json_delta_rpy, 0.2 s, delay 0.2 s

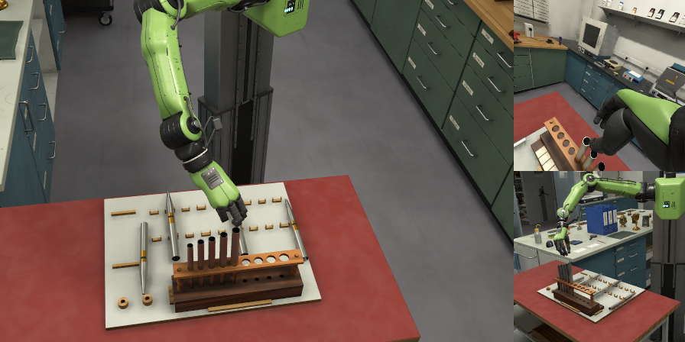R 529 -521 1229, 6 24 -97, 100 -8 4, 26, tips 15 26 125, 23 67 126, 6 67 126, -10 40 66. Base. Camera 1192 -1070 2167, -54 49 -68, 63 77 6

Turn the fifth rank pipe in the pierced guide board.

{"arm": {"position": {"x": -1.6, "y": -4.1, "z": -11.1}, "rotation": {"roll": 2.7, "pitch": -0.7, "yaw": -6.6}, "grip": 0.28}}
